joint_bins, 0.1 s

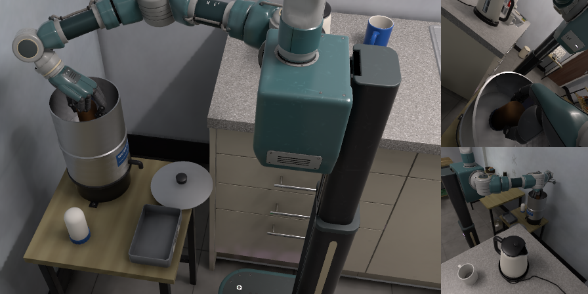R joints 88 22 -104 52 118 -108 -146, 564 -148 291, 0 1 -100, -100 6 0, 47, tips 14 15 124, 24 78 125, 7 77 126, -10 43 56, -22 42 51. Torso joints 769. Base. Camera 84 771 1189, 9 -68 -72, -99 -15 2

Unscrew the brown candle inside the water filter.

127 129 129 127 129 129 132 134 128 127 128 128 129 128 128 129 128 128 128 128 128 128 128 128 128 128 128
